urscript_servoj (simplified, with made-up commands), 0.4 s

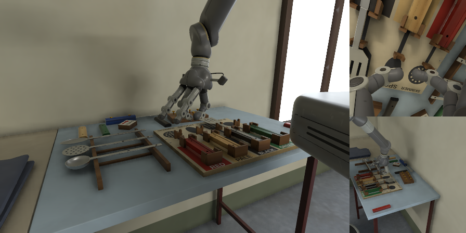R joints -23 32 7 108 -3 51 -127, 479 295 64, -13 14 -98, -70 68 19, 15, tips 0 -20 157, 30 117 163, 0 18 161, -30 119 161. Torso joints 718. Camera -166 371 248, 97 -2 -26, -3 -100 -2
servoj([-0.4059, 0.5663, 0.1301, 1.8771, -0.0566, 0.8827, -2.2143])
rq_move(230)
set_thumb([0.000, -0.020, 0.157])
set_index([0.030, 0.117, 0.163])
set_middle([0.000, 0.018, 0.161])
set_ring([-0.030, 0.119, 0.161])
set_torso([0.718])

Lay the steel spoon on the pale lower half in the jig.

servoj([-0.6003, 0.7110, 0.1928, 1.6107, -0.2901, 1.0489, -2.4167])
rq_move(231)
set_thumb([0.000, -0.021, 0.158])
set_index([0.030, 0.125, 0.157])
set_middle([0.000, 0.018, 0.160])
set_ring([-0.030, 0.124, 0.157])
